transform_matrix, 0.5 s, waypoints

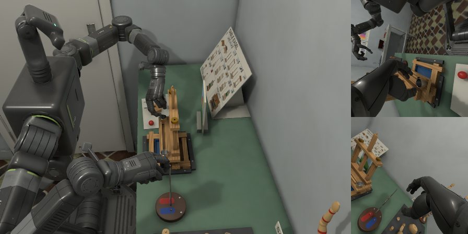R 372 -314 311, 38 18 -91, 82 38 42, 46, tips 15 16 124, 24 77 125, 6 77 125, -10 40 66, -21 39 59. L 392 102 168, 37 -24 -90, 56 83 1, 34, tips 15 -22 124, 24 -74 126, 7 -69 126, -10 -43 56, -22 -42 51. Base. Camera 410 -800 1021, 3 71 -71, 100 -5 0
right matrix: -0.423 0.821 0.384 0.372 0.906 0.384 0.177 -0.314 -0.002 0.423 -0.906 0.311; gripper: 0.046; thumb: 0.015 0.016 0.124; index: 0.024 0.077 0.125; middle: 0.006 0.077 0.125; ring: -0.010 0.040 0.066; little: -0.021 0.039 0.059
left matrix: -0.741 0.561 0.369 0.392 0.509 0.828 -0.236 0.102 -0.438 0.013 -0.899 0.168; gripper: 0.034; thumb: 0.015 -0.022 0.124; index: 0.024 -0.074 0.126; middle: 0.007 -0.069 0.126; ring: -0.010 -0.043 0.056; little: -0.022 -0.042 0.051
base: 0.000 0.000 0.000

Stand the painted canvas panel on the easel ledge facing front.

right matrix: -0.423 0.821 0.384 0.371 0.906 0.384 0.176 -0.313 -0.003 0.423 -0.906 0.311
left matrix: -0.907 0.281 0.314 0.376 0.225 0.953 -0.203 0.119 -0.357 -0.114 -0.927 0.229; gripper: 0.018; thumb: 0.015 -0.034 0.122; index: 0.024 -0.065 0.124; middle: 0.006 -0.064 0.123; ring: -0.010 -0.041 0.063; little: -0.021 -0.040 0.057
